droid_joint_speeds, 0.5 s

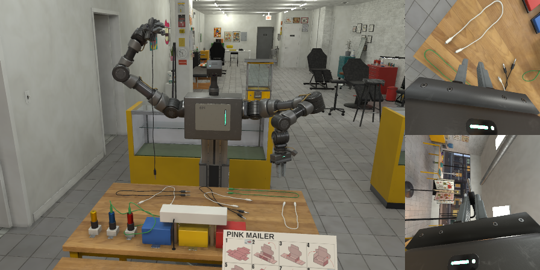R joints 155 53 -63 96 -65 10 22, 363 -256 965, 76 63 17, -35 17 92, 13. L joints 120 55 -131 129 -69 -5 -166, 422 391 203, 11 8 -99, 58 -82 0, 23. Torso joints 841. Base. Camera 2122 129 943, -95 -9 -30, -10 100 0

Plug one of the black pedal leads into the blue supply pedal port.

[0.00, 0.00, 0.00, 0.00, 0.00, 0.00, 0.00, 1.00, 0.00, 0.00, 0.00, 0.00, 0.00, 0.00, 0.00, 0.80, 0.000, 0.000, 0.000, 0.000]
